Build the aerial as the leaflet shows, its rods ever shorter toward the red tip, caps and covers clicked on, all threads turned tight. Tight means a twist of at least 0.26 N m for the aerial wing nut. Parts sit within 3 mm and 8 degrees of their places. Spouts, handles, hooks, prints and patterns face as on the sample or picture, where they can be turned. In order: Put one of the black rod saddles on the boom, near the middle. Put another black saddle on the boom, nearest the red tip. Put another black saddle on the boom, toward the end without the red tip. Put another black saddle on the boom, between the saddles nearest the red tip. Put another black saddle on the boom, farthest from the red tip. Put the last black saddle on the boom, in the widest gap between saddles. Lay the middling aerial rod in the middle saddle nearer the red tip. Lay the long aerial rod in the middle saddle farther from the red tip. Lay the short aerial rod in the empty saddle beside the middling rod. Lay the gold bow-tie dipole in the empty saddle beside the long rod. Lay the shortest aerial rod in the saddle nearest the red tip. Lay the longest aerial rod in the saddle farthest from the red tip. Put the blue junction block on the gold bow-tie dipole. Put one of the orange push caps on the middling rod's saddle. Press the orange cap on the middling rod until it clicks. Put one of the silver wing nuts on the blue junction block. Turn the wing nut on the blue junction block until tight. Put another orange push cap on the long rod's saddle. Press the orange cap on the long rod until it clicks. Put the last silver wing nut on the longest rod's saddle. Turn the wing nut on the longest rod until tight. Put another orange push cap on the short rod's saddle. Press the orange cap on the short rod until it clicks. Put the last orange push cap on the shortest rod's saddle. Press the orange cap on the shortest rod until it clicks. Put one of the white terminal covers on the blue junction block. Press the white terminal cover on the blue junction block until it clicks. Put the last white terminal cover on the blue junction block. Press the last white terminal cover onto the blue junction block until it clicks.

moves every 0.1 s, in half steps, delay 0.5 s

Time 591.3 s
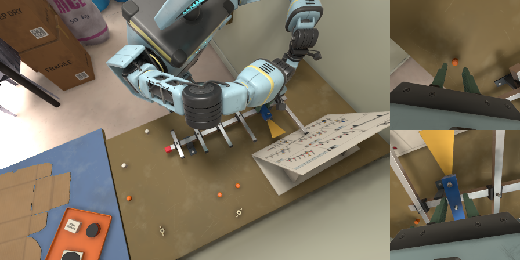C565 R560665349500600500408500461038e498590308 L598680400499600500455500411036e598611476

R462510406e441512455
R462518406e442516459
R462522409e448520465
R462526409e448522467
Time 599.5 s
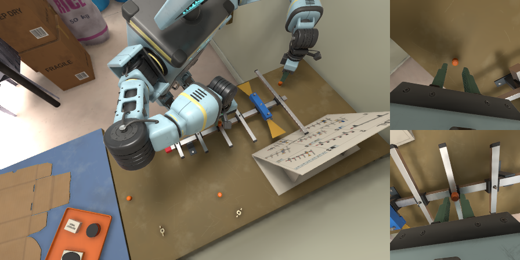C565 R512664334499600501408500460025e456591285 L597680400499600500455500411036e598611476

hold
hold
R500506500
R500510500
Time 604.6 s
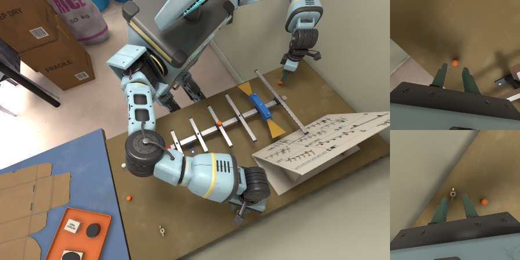C565 R527681248489595470405499531034e463605283 L598680400499600500455500411036e598611476

hold
R501500501
hold
hold
hold
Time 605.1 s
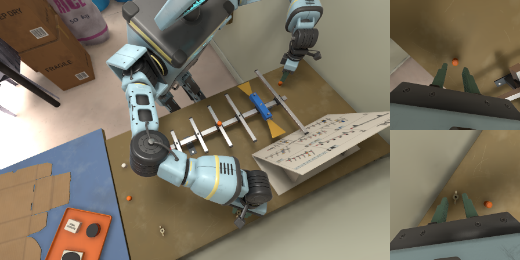C565 R527681247488594469405499532034e463605283 L598680400499600500455500411036e598611476

R500520500
R500538500
R501544499
R501540499
R500534500
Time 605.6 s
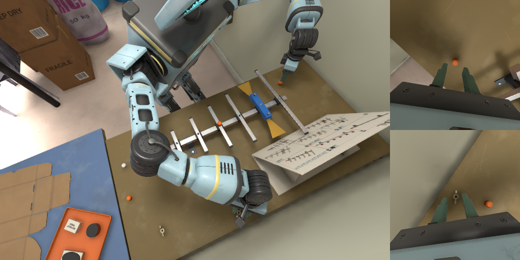C565 R527681247489594469405499532034e463605283 L598680400499600500455500411036e598611476

R499526501
R500512500
R500504500
hold
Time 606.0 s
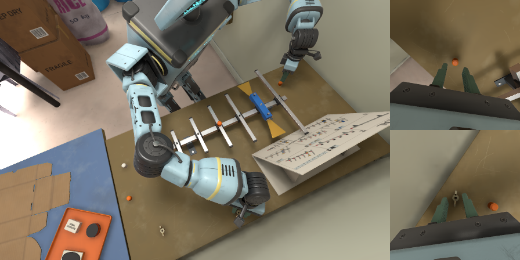C565 R527690247488594469405499533034e465609283 L598680400499600500455500411036e598611476

hold
R500502500500500500466
hold
hold
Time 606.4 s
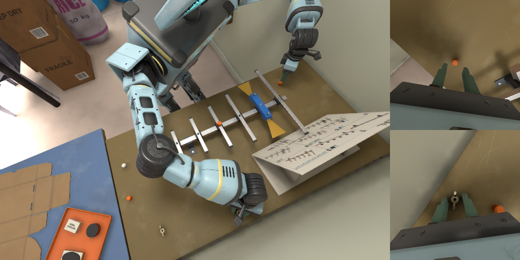C565 R527693247489594469405499533034e465611282 L597680400499600500455500411036e598611476

hold
hold
hold
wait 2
R500476500500498500500
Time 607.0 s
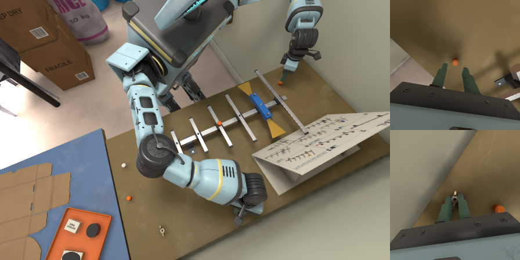C565 R527693247489594469405499533015e465611282 L598680400499600500455500411036e598611476

R502450507500496500500
R512438534500486500500
R520446563500474500500
R526454583500468500500
R529462591500466500500
R529468594501466501500
R529470594501466501500
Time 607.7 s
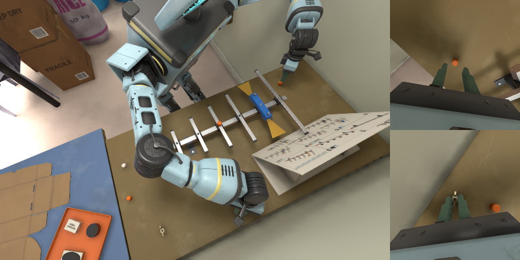C565 R528686249490594469405499530015e463607282 L597680400499600500455500411036e598611476

R531472595500466500500
R529472597500466500500
R529474597501466501500
R529474597501468501500e532474519
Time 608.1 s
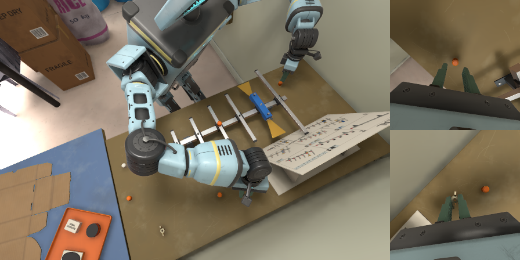C565 R534677267498594467400500506015e462601283 L597680400499600500455500411036e598611476

R529476597500472500500e536470523
R529476597500478500500
R528478598500486500500
R527478597
